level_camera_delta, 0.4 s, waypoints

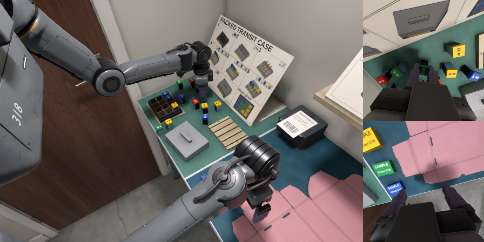R 94 605 235, 0 100 0, 37 0 -93, 94. L 6 695 757, 0 100 0, -5 0 -100, 23. Base. Camera 739, -10 75 65, 99 13 0

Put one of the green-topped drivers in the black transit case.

R500500500 L497460500500503500494 B500500500
